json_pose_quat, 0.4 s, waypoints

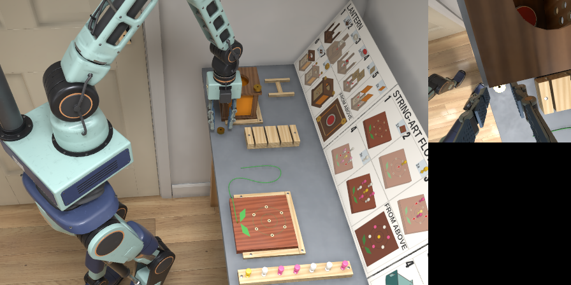R 431 -109 49, 0 0 -100, 77 -64 0, 42. Base. Camera -308 -749 1061, 49 44 -75, 69 -72 3
{"arm": {"position": [0.431, -0.109, 0.049], "rotation": [0.001, -0.907, -0.422, 0.002], "gripper": 0.042}, "base": [0.000, 0.000, 0.000]}

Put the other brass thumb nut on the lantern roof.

{"arm": {"position": [0.431, -0.109, 0.023], "rotation": [0.000, -0.906, -0.422, 0.000]}}
